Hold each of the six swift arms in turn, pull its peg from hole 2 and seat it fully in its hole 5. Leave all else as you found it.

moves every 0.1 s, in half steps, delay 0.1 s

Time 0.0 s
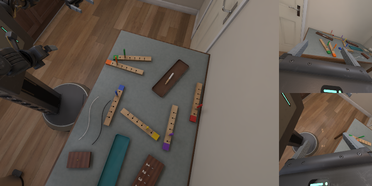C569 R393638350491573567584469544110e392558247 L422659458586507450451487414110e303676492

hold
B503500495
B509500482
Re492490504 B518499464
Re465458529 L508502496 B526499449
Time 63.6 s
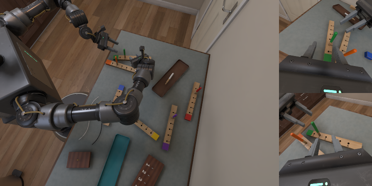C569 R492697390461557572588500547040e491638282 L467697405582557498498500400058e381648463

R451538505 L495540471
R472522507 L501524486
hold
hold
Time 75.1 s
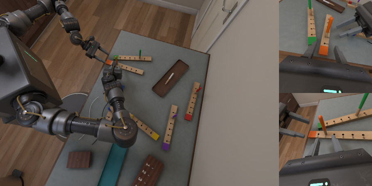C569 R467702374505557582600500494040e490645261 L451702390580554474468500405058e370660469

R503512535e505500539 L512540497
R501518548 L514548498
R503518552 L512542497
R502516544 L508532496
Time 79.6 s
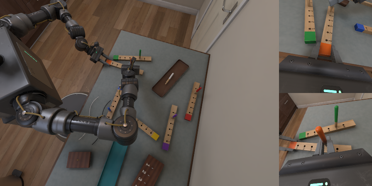C569 R494700381505557582600500494011e490642264 L454714389579555474469500405034e369672466

R500510497
R498512499
R500512500
R500512500
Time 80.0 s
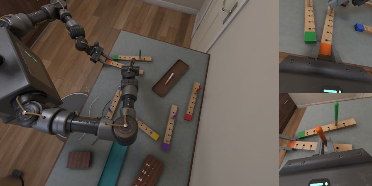C569 R493702380505557582600500494011e490644263 L454714389579555474469500405034e369672466

R500512500
R500512500
R500510500
R500512500
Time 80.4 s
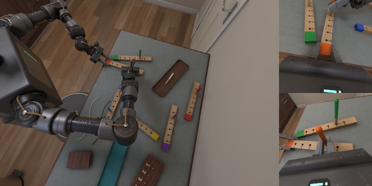C569 R493705380505557582600500494011e490645263 L454714389579555474469500405034e369672466

R502512501
R502516501
R502518501
R502514501
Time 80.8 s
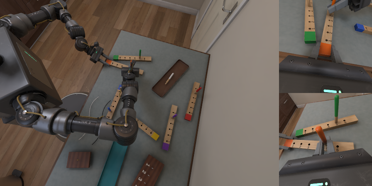C569 R493706380505557582600500494011e490647264 L454714389579555474469500405034e369672466

R502518501
R502522501
R502522501
hold
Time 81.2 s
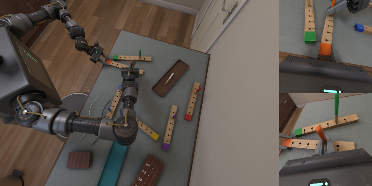C569 R493708380505556582600500494011e490648264 L454714389579555474469500405034e369672466

hold
R500508500 L500510500500500503500
R500504500 L500512500
R500500500
R500498500
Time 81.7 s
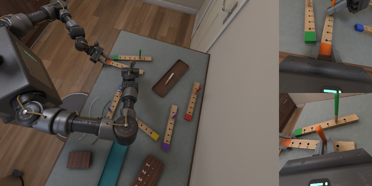C569 R493708380505557582600500494011e491648264 L454714389579555474469500405034e369672466

hold
hold
hold
R502504501 L499506502
R502510501500500500529 L499502502501500506521e512480501
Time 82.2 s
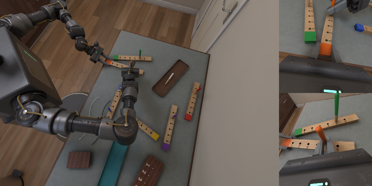C569 R493708380505557582600500494011e491647264 L454714389579555474469500405034e369672466

Re500498503 L500500500e512482501
R501510498 Le507490500
hold
hold
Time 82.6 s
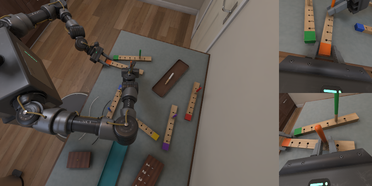C569 R494709380505557582600500494033e491647264 L454714389578557474469500405055e370670466

hold
R500498497 L497496500
R499492482 L495480504
R498480463 L490460507
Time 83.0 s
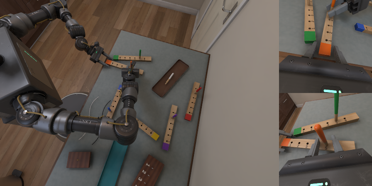C569 R493709380505557582600500494040e490647263 L454713389578557474469500405055e371668467

R501464446500504500500 L489438512500498500500
R504450438500508500500 L495424516500496500500e511414508
R510436444500512500500 L510418523500494500500e515400504
R515424457500516500500 L525418529502492501500e517402498
